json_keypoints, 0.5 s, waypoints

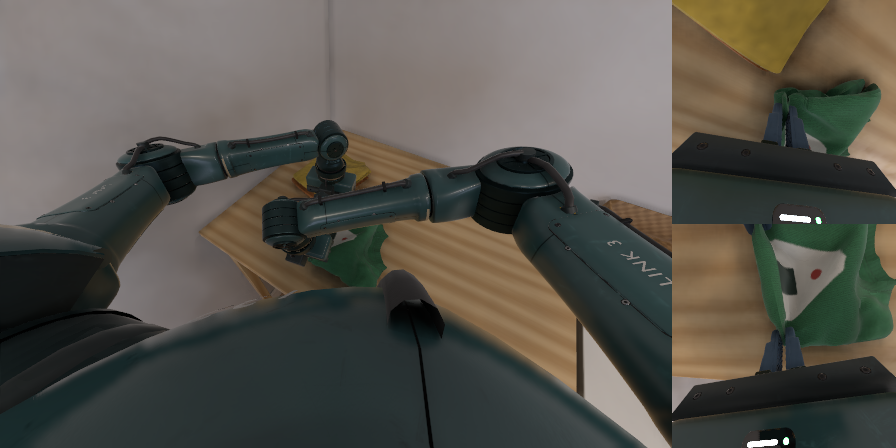R 351 138 815, 34 -3 -94, -8 -100 0, 7. L 492 128 813, 0 -1 -100, -7 -100 1, 7. Base. Head 14 53. Camera 102 18 1277, 59 15 -79, 25 -97 0
{"right": {"points": [309.7, 141.3, 927.9, 351.6, 151.1, 815.1, 349.5, 124.6, 815.2]}, "left": {"points": [491.2, 128.7, 933.0, 490.6, 114.0, 813.1, 492.5, 141.2, 812.8]}, "base": [0.0, 0.0, 0.000], "head": [0.248, 0.919]}

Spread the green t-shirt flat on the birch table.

{"right": {"points": [309.1, 143.0, 925.9, 351.2, 153.3, 813.2, 349.0, 126.3, 813.1]}, "left": {"points": [491.6, 130.8, 931.0, 490.1, 116.3, 811.1, 491.9, 142.8, 810.8]}, "base": [0.1, 0.1, 0.000]}
